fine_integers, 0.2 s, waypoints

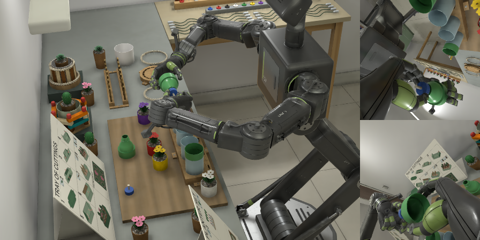R 464 -42 316, -1 100 2, 98 2 -21, 68, tips 15 4 125, 23 88 126, 6 86 125, -10 40 66, -21 39 60. L 463 47 315, 1 -100 0, 80 1 60, 23, tips 14 -27 124, 24 -64 124, 6 -66 125, -10 -43 56, -22 -42 51. Base. Camera 707 1524 1301, -14 -80 -59, -98 20 -4
46374,-4181,31555,-12811,-10458,-10469,6772,1494,430,12464,2345,8795,12563,630,8608,12542,-974,4010,6590,-2113,3918,5966,46339,4750,31534,14434,7278,-7178,2327,1442,-2676,12369,2381,-6410,12441,552,-6597,12500,-1003,-4287,5592,-2176,-4189,5077,0,0,0

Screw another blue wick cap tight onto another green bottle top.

46368,-4150,31599,-12809,-10475,-10463,6064,1493,732,12465,2345,8397,12563,630,8110,12542,-984,4026,6515,-2067,3868,5919,46306,4751,31563,14433,7276,-7174,805,1538,-4864,11675,2225,-5462,12151,549,-5398,12030,-1018,-4313,5580,-2106,-4108,5142,-1,0,0
